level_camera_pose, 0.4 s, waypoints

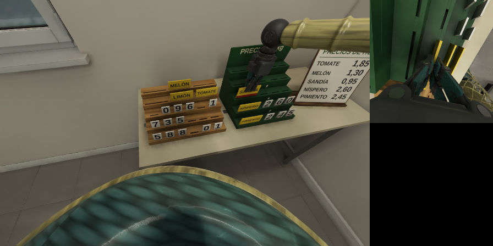R 317 425 539, 0 100 0, 21 0 -98, 4. Base. Head 18 53. Camera 601, 0 80 60, 100 0 0
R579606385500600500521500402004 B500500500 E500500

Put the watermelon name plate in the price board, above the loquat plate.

R579609385500600500521500402000
